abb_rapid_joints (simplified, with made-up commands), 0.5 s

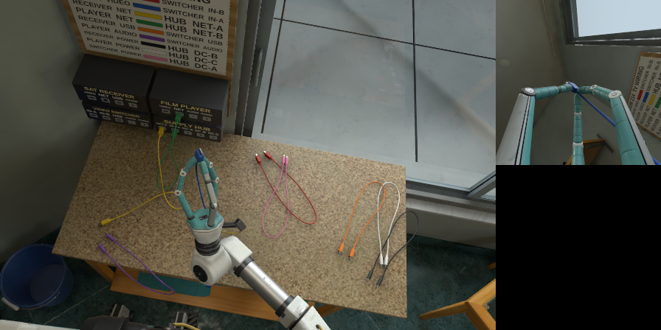R joints 3 71 -31 135 -101 -65 -21, 409 -212 614, 56 17 81, 64 53 -56, 12, tips 0 -22 199, 7 2 200, -7 3 200. Torso joints 451. Base. Camera 17 -293 1419, 45 -3 -89, 11 -99 8
MoveAbsJ [3.2,70.6,-30.5,135.5,-101.2,-64.7,-20.9], v10, fine, tool0;
g_MoveTo 11.9;
Set_thumb [0.0,-22.0,199.4];
Set_index [6.8,2.4,200.0];
Set_middle [-7.3,2.6,199.7];
Set_torso [451.3];
Set_base [0.0,0.0,0.0];

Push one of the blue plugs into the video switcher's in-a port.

MoveAbsJ [12.3,62.6,-36.2,131.7,-102.1,-51.1,-0.7], v150, fine, tool0;
g_MoveTo 10.7;
Set_index [-6.0,1.3,195.9];
Set_middle [7.1,0.3,194.8];
Set_base [0.2,0.1,0.0];
